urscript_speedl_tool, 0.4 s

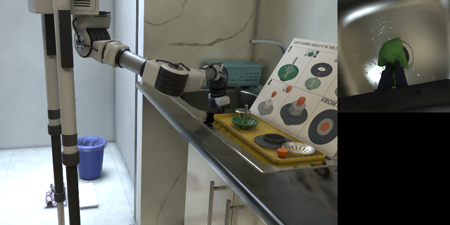R 240 444 1417, 19 98 5, 30 -1 -95, 9. Base. Camera 1196, 1 28 96, 100 -4 0

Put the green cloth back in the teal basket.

speedl(in_tool([0.041, -0.022, -0.235, -0.01, 0.10, 0.02]), a=5)
rq_move(244)
set_base([0.000, 0.000, 0.000])
